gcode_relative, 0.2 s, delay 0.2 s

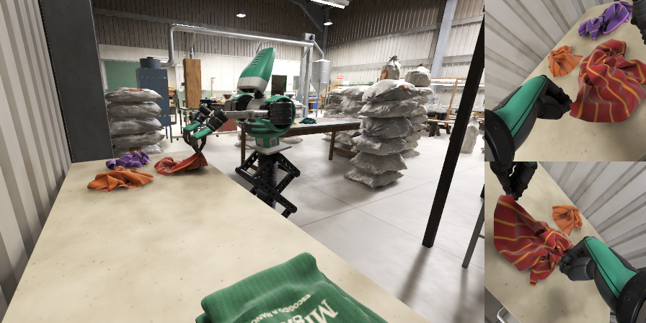R 467 -97 953, 9 2 -100, 94 32 9, 0, tips 15 45 124, 22 53 126, 4 49 125, -13 51 122, -27 53 109. L 494 117 955, 8 -1 -100, -97 24 -8, 0, tips 14 -44 124, 22 -52 126, 4 -43 124, -13 -47 122, -28 -49 109. Base. Camera 871 1275 1268, -46 -84 -29, -88 48 1

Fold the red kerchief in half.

T1 G91 G1 X0.2 Y-0.1 Z0.5 A0.0 B0.0 C0.0 S0.4
T1 M100 (thumb) 0.5 1.4 0.1
T2 G91 G1 X-0.1 Y0.3 Z0.4
